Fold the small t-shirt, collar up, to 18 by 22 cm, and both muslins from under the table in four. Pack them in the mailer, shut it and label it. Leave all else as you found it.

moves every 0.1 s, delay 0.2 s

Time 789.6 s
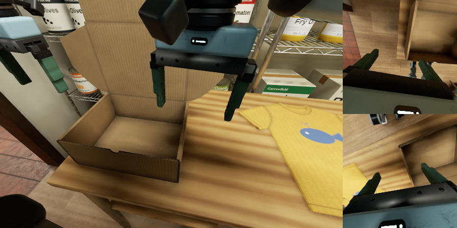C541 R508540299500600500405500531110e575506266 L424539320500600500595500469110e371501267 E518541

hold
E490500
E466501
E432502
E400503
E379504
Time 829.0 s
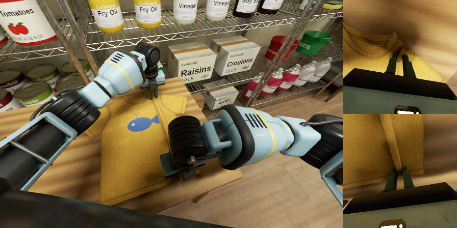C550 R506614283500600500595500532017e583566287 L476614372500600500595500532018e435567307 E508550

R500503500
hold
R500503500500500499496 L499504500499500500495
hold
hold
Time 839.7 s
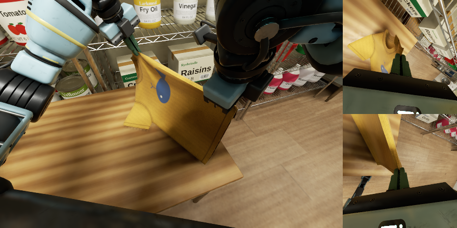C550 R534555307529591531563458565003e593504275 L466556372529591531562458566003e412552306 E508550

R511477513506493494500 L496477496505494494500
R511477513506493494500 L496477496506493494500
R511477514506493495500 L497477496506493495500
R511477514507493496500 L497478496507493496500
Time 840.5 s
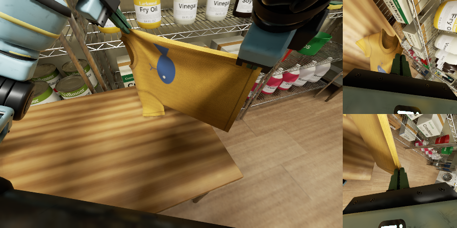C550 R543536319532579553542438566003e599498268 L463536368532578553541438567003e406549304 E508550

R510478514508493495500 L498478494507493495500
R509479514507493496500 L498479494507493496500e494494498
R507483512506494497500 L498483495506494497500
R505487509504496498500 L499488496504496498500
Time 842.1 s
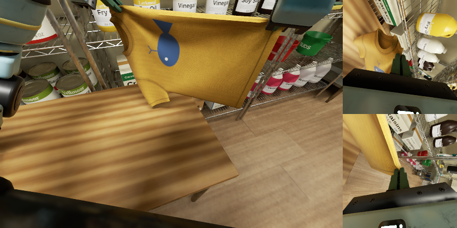C550 R548523327530567568527426562003e604497264 L462524364529567568527426562003e403546304 E508550

B491475507
B493481506
B496489503
B499496505
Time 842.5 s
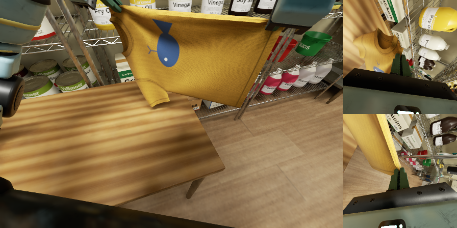C550 R548523327529567568527426562003e603497264 L462524364529567568527426562003e403546304 E508550

L498501501500500499500 B499498515
B496495531
B494491547
B493487559
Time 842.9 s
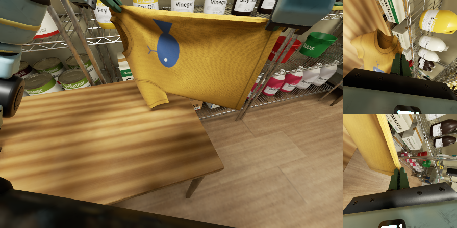C551 R548523327530567568526426562003e604497263 L462524364529567568526426562003e403546303 E508550

B492485567
B491485570
B492486568
B493487563
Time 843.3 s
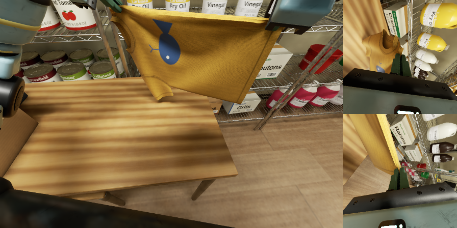C550 R548523327530567568527426562003e603497264 L462524364530567568526426562003e403546303 E508550

L500500500 B494489553
B495491539
B497495522
L500500500500499500500
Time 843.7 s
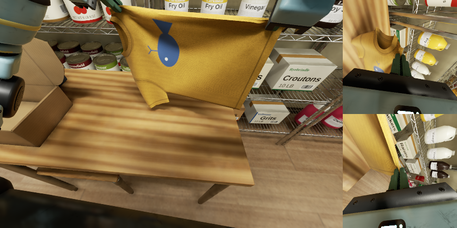C550 R548523327530567568527426562003e603497264 L462524364530567568526426562003e403547304 E508550

L499500501
hold
hold
hold
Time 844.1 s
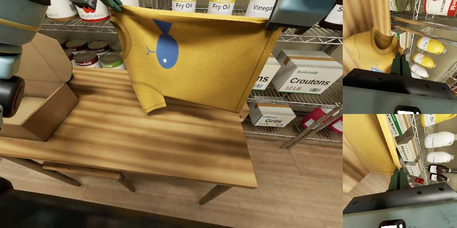C550 R548523327530567568526426562003e604497264 L462524364529567568526426562003e403546304 E508550

hold
hold
hold
hold
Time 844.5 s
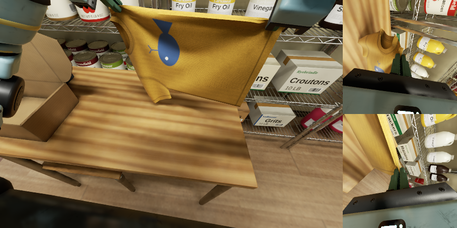C550 R548523327530567568527426562003e603497264 L462524364529567568526426562003e403546304 E508550

hold
hold
hold
hold
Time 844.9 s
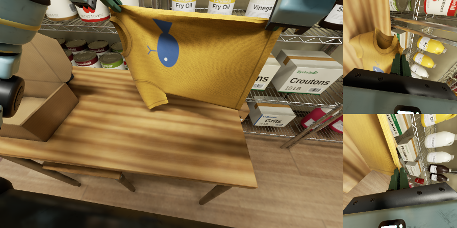C550 R548523327530567568527426562003e603497264 L462524364529567568526426562003e403546304 E508550

hold
hold
hold
hold
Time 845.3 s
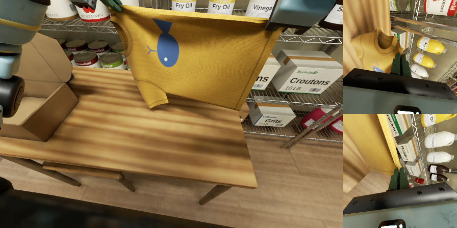C550 R548523327530567568527426562003e603497264 L462524364529567568526426562003e403546304 E508550

hold
hold
hold
hold
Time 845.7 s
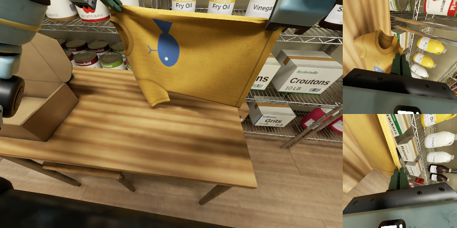C550 R548523327530567568527426562003e603497264 L462524364529567568526426562003e403546304 E508550

hold
hold
hold
hold
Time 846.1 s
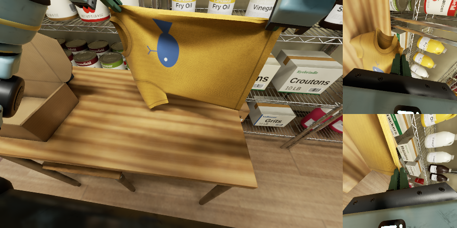C550 R548523327530567568527426562003e603497264 L462524364529567568526426562003e403546304 E508550

hold
hold
hold
hold
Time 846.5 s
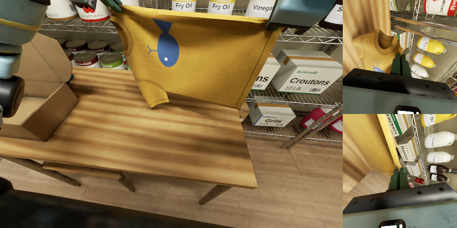C550 R548523327530567568527426562003e603497264 L462524364529567568526426562003e403546304 E508550

hold
R503500511500499500500 L501499504500499500500
R506500523500498500500 L502498508500498500500
R509500534500497500500 L503497513500496500500
R509500540500495500500 L504497515500495500500
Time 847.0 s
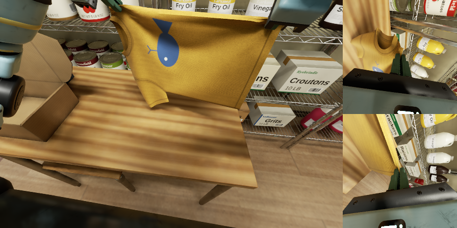C550 R549523332529567568526426562003e604498265 L462523366528567568525426562003e404546304 E508550

R509500540501494500500 L503497514501495500500
R509500537501494500500 L503497512501495500500
R508499531501495500500 L502497510500495500500
R507500528501495500500 L502497508500495500500
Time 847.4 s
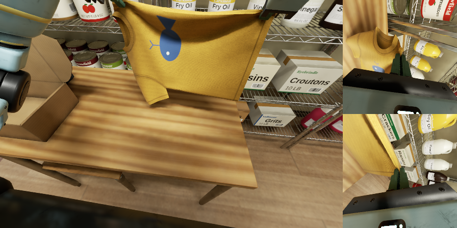C550 R553523348523567570521426564003e603503269 L463522372523567571521426564003e408543306 E508550

R506500524500495500500e498503503 L501498507500495500500
R505500521500495500500 L501498506501495500500
R504499516501495500500 L501499504501496500500
R503500514501495500500 L501499502500496500500
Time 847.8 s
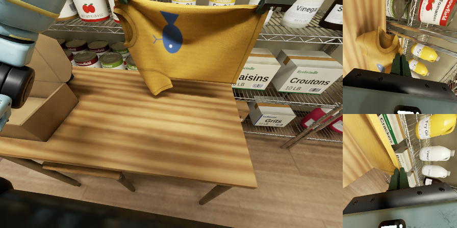C550 R556523359518567572517426565003e602505271 L464521375518567572516426565003e411541307 E508550

R503500511500495500500 L501499502500495500500
R502500509500495500500 L500499501500495500500
R501501506500495500500 L499500501500495500500
R501501503500495500500 L500501500500495500500
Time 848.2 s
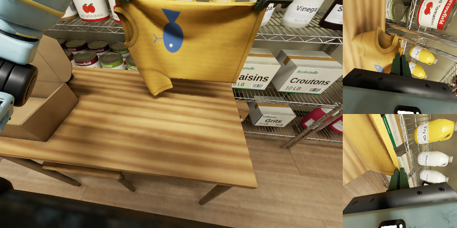C550 R557523364513567573512426566003e602507272 L464521376513567573512426566003e413540307 E508550

R501503499500496500500 L500503498499496500500
R500507495499497500500 L500505494499498500500
R498512488498499500500 L499512487498499500500
R497516482497500500500 L497517482497499500500e489510497
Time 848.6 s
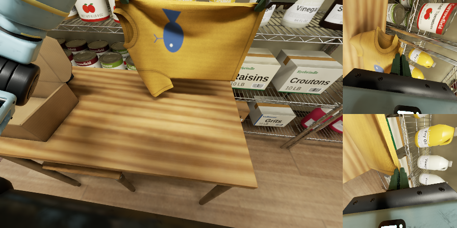C550 R557525364509567573508426567003e604508271 L464522375509568573508426567003e414540307 E508550

R498515479497500500500 L497515480497500500500e486505496
R498511478497500500500 L497509479497500501500e484497495
R498507477497500500500 L497507477497500501500e482493494
R497505477496500501500 L497505476497500500500e483492494
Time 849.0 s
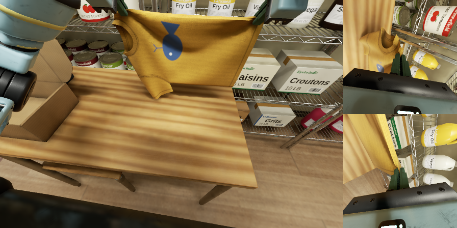C550 R556531356508570571508429570003e609510268 L463528367508570571508429570003e408543306 E508550

R497505477496500501500 L496505476496500500500e484493494
R497505478497500500500 L497505478e486491494
R498503486 L498503487498500500500e491494496
Le498498499
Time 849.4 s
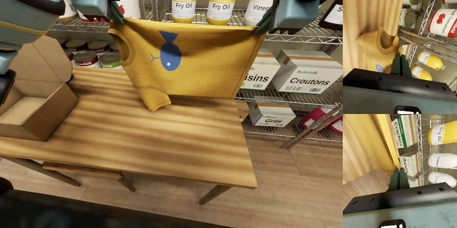C550 R555533346508573568508432573003e612509265 L462530357508573568509432572003e401539303 E508550

L500500500
hold
hold
hold
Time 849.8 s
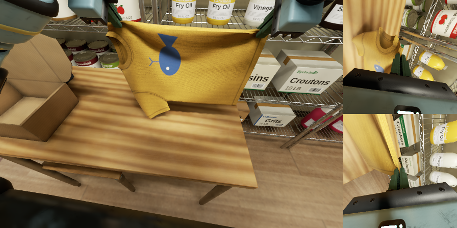C550 R555533345508574567508432573003e612509265 L462530355508574567509432573003e401539303 E508550

R499503491498500500500 L499503492498500500500e494495497
R498507483496500500500 L498507484496500501500e488491494
R498509479496500501500 L497508479496500501500e487490493
R498510480495500501500 L497510479495500500500e488491493
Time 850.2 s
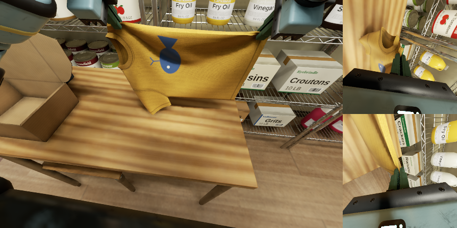C550 R554535341508575565508434575003e613509264 L462532352507575565509434575003e398537301 E508550

R498511481494500501500 L498510480494500500500e488491493
R497512481494500500500 L497512481494500501500e489490493
R498512480495500500500 L497512481495500501500e488492493
R498512480495500501500e502500497 L497513481495500500500e488491492
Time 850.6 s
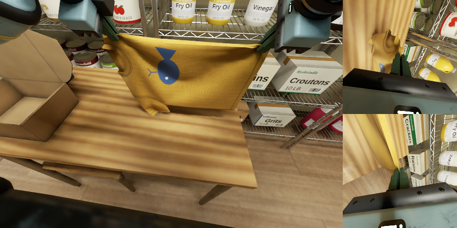C550 R553540333507580560509440580003e615510262 L461536344507580560509440579003e393533298 E508550

R498514481495500501500 L498514481494500500500e490491492
R498515482495500500500 L498514481494500501500e490491492
R498516482494500501500 L497515482495500501500
R498517482494500501500 L497516482495500500500
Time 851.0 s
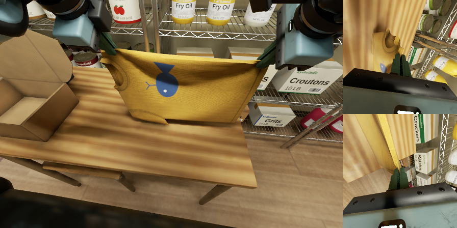C550 R552545325507584554510446583003e617511261 L460542335506584553510446584003e388530295 E508550

R498516483495500501500 L498516482495500500500e494499495
R498517483495500500500 L498518483494500501500e492497494
R498518483495500500500 L498518483494500501500e493499495
R498520483494500501500 L498519483494500501500
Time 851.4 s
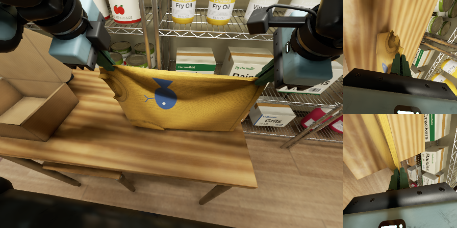C550 R551552317506588547510452587003e619513260 L459549328506588547510452587003e385530292 E508550

R498520484494500501500 L498519484495500500500
R498521485495500500500 L498521485495500501500
R498521485495500500500 L498522485495500501500
R498522485494500501500 L498522485495500501500
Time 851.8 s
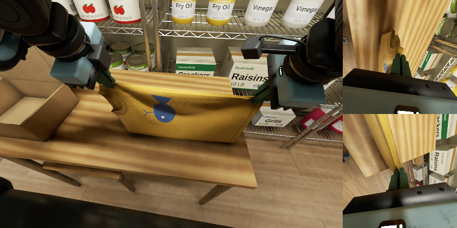C550 R551561310505591540511459591003e620516261 L458558321505591540511459591003e383532291 E508550

R499523486494500501500 L498523485494500500500
R499523487495500501500 L498522486495500500500
R498518489496500501500 L498519489496500501500
R499513492497500500500e500503501 L499514493497500501500
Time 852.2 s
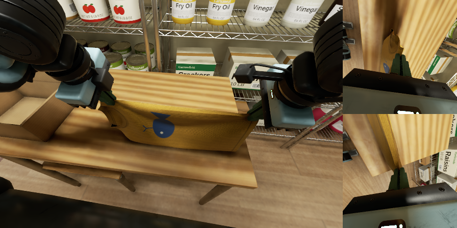C550 R550571304504594533511467594003e621520261 L457567315504594533511466594003e381537290 E508550

R500507496e500500500 L500507496498500500500
Re500500500
hold
hold
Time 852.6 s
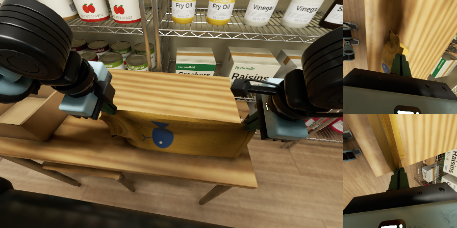C550 R550574302504595531511469594003e621521262 L457571313504595531511469594003e381538290 E508550

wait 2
R500503503499500500500 L500503503499500500500
R501506506498500501500 L501506506498500500500
R501509510496500501500 L501511510496500501500e501503502
R502511513495500501500 L501513512495500501500e504503503
